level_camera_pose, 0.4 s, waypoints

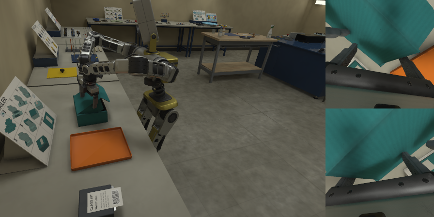R -436 595 1146, 0 97 -23, -2 -23 -97, 105. L -372 571 1012, -18 97 14, 76 23 -61, 105. Base. Camera 708, 4 50 86, 100 -9 0
R391649536500597477498477403105 L407643503482597514576523439105 B500500500

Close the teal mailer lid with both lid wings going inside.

R391649536500598478498478403105 L421629509478597500562515423065
